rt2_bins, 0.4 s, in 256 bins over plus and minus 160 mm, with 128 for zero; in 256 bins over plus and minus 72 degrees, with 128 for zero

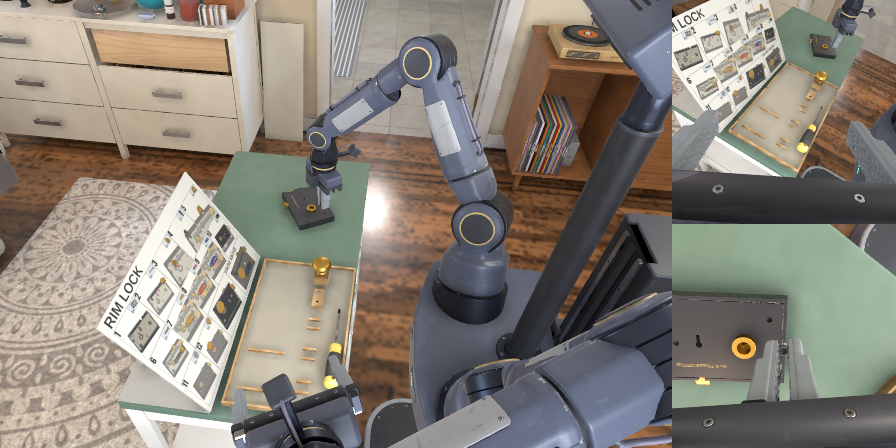R 422 -415 79, 0 0 -100, -61 79 0, 7. L 369 276 391, 32 -80 -50, -90 -43 11, 110. Base. Camera 290 564 948, 7 -72 -69, -99 -12 3

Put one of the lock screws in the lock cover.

0 129 118 108 128 128 140 255 128 128 128 128 128 128 0 128 128 128
